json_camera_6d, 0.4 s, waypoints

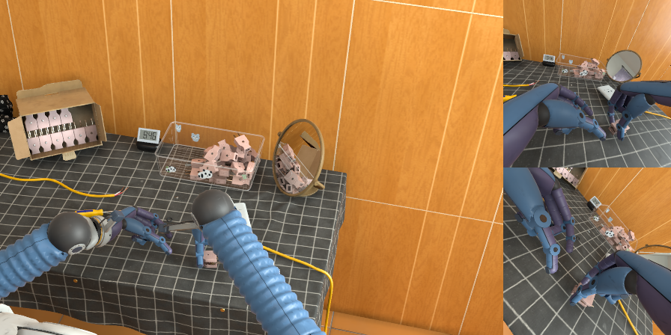R -113 196 1798, -9 80 59, -3 -59 80, 11, tips 16 21 145, 15 58 142, 6 37 68, -9 36 58. L -190 164 1778, 80 48 35, -1 61 -79, 19, tips 16 -16 145, 15 -67 142, 6 -34 79, -9 -32 70. Camera 1936, 3 -77 -64
{"right": {"position": [-0.113, 0.196, 1.798], "rotation": [-0.996, -0.053, -0.076, -0.029, -0.595, 0.803], "gripper": 0.011, "thumb": [0.016, 0.021, 0.145], "index": [0.015, 0.058, 0.142], "middle": [0.006, 0.037, 0.068], "ring": [-0.009, 0.036, 0.058]}, "left": {"position": [-0.190, 0.164, 1.778], "rotation": [0.594, -0.635, -0.494, -0.011, 0.608, -0.794], "gripper": 0.019, "thumb": [0.016, -0.016, 0.145], "index": [0.015, -0.067, 0.142], "middle": [0.006, -0.034, 0.079], "ring": [-0.009, -0.032, 0.070]}}

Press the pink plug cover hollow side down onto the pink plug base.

{"right": {"position": [-0.114, 0.198, 1.800], "rotation": [-0.996, -0.054, -0.076, -0.029, -0.596, 0.802], "gripper": 0.000, "thumb": [0.015, 0.028, 0.145], "index": [0.015, 0.052, 0.140], "middle": [0.007, 0.037, 0.067], "ring": [-0.009, 0.036, 0.058]}, "left": {"position": [-0.189, 0.165, 1.779], "rotation": [0.593, -0.635, -0.495, -0.011, 0.608, -0.794], "gripper": 0.020, "thumb": [0.015, -0.016, 0.145], "index": [0.015, -0.067, 0.142], "middle": [0.007, -0.034, 0.080], "ring": [-0.009, -0.032, 0.070]}}
